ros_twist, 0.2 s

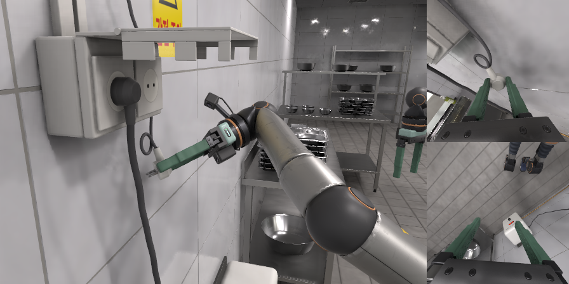R 484 -232 1152, 0 0 -100, 0 100 0, 80. L 486 561 1297, 3 94 -33, 84 -20 -51, 34. Camera -30 747 1494, 84 -47 -26, -49 -87 1

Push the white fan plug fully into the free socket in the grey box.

right_twist: {linear: {x: 0.000, y: 0.000, z: 0.000}, angular: {x: 0.00, y: 0.00, z: 0.00}}
right_gripper: {position: 0.080}
left_twist: {linear: {x: -0.066, y: -0.034, z: 0.060}, angular: {x: 0.40, y: 1.46, z: -0.84}}
left_gripper: {position: 0.000}
